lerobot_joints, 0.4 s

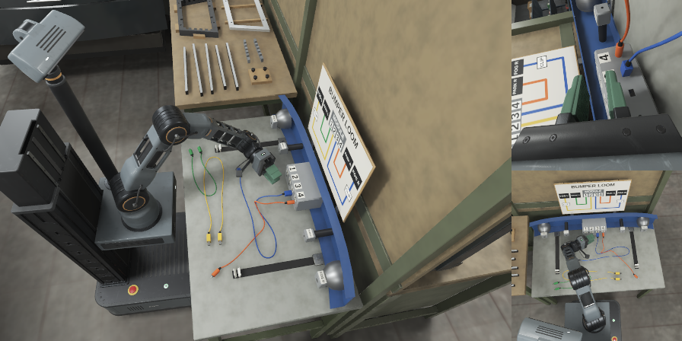R joints -21 33 103 -91 77 43, 586 8 108, 51 -85 -16, -11 12 -99, 25. Torso joints 278. Base. Camera 401 -647 1092, 10 57 -81, 99 -13 3
{"j1.pos": -21.2, "j2.pos": 33.2, "j3.pos": 102.7, "j4.pos": -90.5, "j5.pos": 76.7, "j6.pos": 43.4, "grip.pos": 26, "t1.pos": 278.3, "forward.pos": 0.0, "left.pos": 0.0, "turn_left.pos": 0.0}

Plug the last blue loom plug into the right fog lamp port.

{"j1.pos": -19.9, "j2.pos": 20.1, "j3.pos": 107.4, "j4.pos": -68.5, "j5.pos": 57.0, "j6.pos": 15.9, "grip.pos": 26, "t1.pos": 278.2, "forward.pos": -0.1, "left.pos": 0.0, "turn_left.pos": 0.0}
